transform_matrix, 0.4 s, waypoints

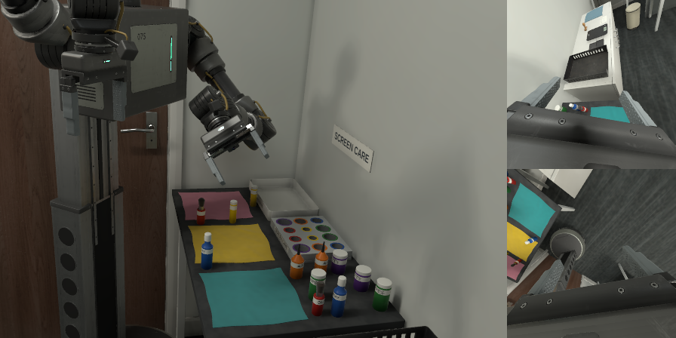R 326 -465 559, 0 0 -100, 0 -100 0, 110. L 471 -138 405, 72 -46 -52, -69 -45 -56, 110. Base. Camera 894 -1133 797, -35 87 -34, 92 39 7
right matrix: 1.000 -0.001 0.000 0.326 -0.001 -1.000 0.000 -0.465 0.000 0.000 -1.000 0.559; gripper: 0.110
left matrix: -0.023 -0.692 0.722 0.471 -0.765 -0.452 -0.458 -0.138 0.643 -0.563 -0.519 0.405; gripper: 0.110
base: 0.000 0.000 0.000

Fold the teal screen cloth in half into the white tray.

left matrix: 0.801 -0.088 0.592 0.484 0.007 -0.988 -0.157 -0.056 0.599 0.130 -0.790 0.316
